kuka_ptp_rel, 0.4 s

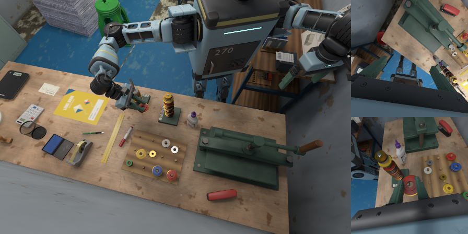R joints 118 113 -107 104 -53 84 -79, 261 -504 245, 25 67 -70, 94 -35 1, 28. L joints 121 14 -75 75 -71 116 -112, 427 61 496, 0 0 -100, 0 -100 0, 110. Torso joints 520. Base. Camera 694 -418 985, -42 7 -91, 20 98 -1

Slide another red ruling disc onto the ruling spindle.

R: PTP_REL {A1 -2.81, A2 10.45, A3 9.75, A4 1.12, A5 1.23, A6 15.32, A7 -7.03}
R: GRIP(20.8)
L: PTP_REL {A1 -0.17, A2 -0.01, A3 -0.08, A4 -0.08, A5 -0.04, A6 -0.06, A7 -0.11}
